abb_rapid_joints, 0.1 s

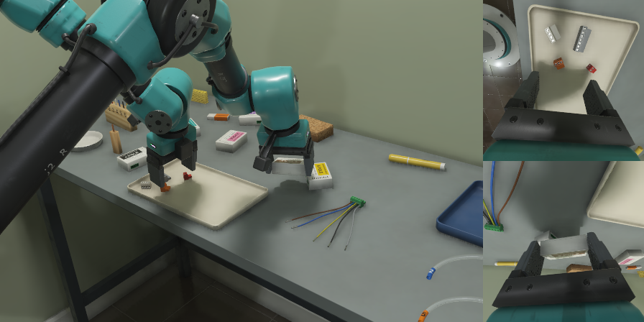R joints -3 51 89 -36 30 12, 762 -226 852, 26 5 -96, -31 95 -3, 74. L joints -26 57 96 -40 46 -39, 644 -5 837, 4 17 -98, 99 -14 1, 76. Camera -93 -788 1405, 69 56 -46, 59 -80 -8
T_ROB_R: MoveAbsJ [-3.4,51.0,89.0,-36.0,30.4,12.0], vmax, fine, tool0;
T_ROB_R: g_MoveTo 74.1;
T_ROB_L: MoveAbsJ [-25.7,57.0,96.4,-40.4,46.3,-39.3], vmax, fine, tool0;
T_ROB_L: g_MoveTo 76.3;

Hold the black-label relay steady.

T_ROB_R: MoveAbsJ [-5.8,54.9,84.1,-47.2,32.7,37.2], vmax, fine, tool0;
T_ROB_R: g_MoveTo 64.2;
T_ROB_L: MoveAbsJ [-22.0,55.4,97.8,-45.6,47.0,-40.5], vmax, fine, tool0;
T_ROB_L: g_MoveTo 79.3;
